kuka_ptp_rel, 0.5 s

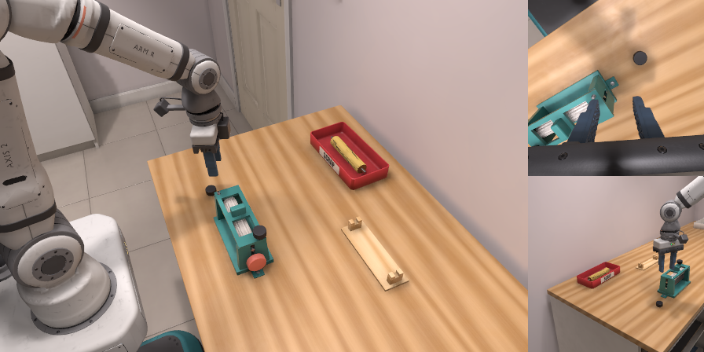R joints -18 4 127 0 48 45, 412 112 147, 1 0 -100, 46 89 0, 41. Torso joints 421. Base. Camera 258 -594 750, 26 69 -68, 91 -41 -7

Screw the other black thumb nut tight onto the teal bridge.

PTP_REL {A1 -7.63, A2 5.56, A3 0.30, A4 -0.31, A5 -5.86, A6 -47.99}
GRIP(41.2)
